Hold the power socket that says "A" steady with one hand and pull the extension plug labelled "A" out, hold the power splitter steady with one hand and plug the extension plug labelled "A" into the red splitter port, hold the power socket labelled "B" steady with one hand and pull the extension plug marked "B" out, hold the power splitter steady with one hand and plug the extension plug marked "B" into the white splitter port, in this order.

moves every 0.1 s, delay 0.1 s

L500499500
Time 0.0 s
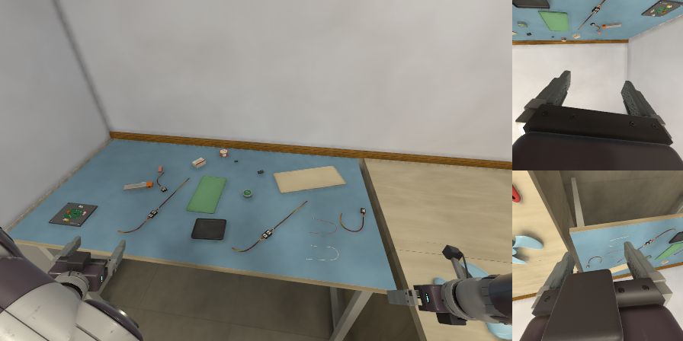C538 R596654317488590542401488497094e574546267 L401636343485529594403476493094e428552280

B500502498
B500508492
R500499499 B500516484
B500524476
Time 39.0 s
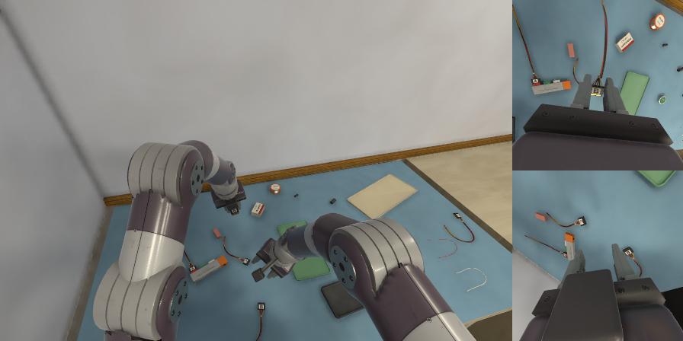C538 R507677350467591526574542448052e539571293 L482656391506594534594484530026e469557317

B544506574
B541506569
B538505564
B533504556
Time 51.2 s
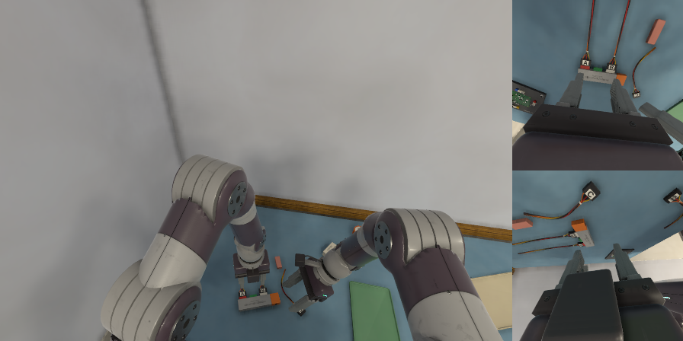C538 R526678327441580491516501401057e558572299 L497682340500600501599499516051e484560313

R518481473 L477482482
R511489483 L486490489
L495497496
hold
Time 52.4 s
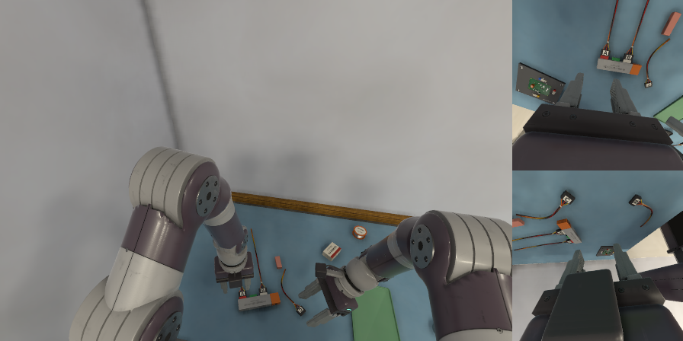C538 R534670316441580490516500401057e562564290 L487674333500600500599500516051e477552306

hold
hold
hold
hold
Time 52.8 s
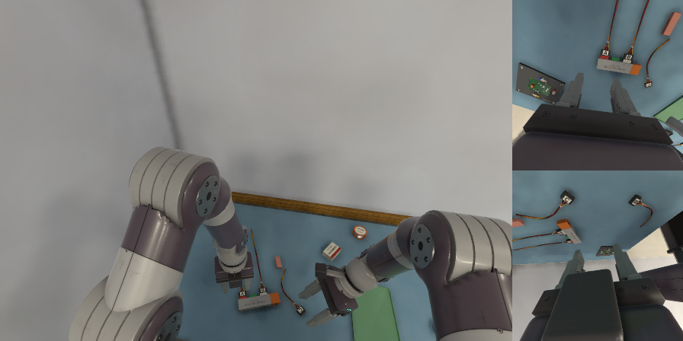C538 R534670316441580490516500401057e562564290 L487674333500600500599500516051e477552306

hold
hold
hold
hold
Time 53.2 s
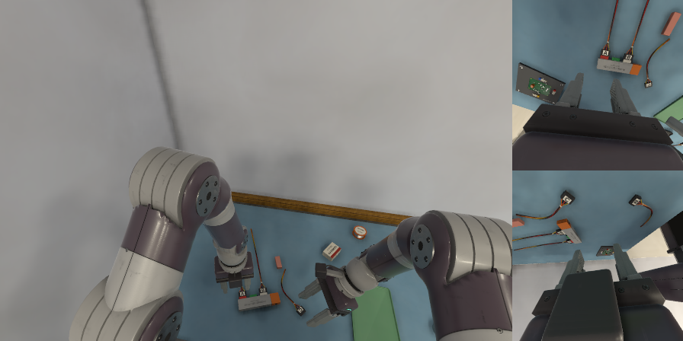C538 R534670316441580490516500401057e562564290 L487674333500600500599500516051e477552306

done
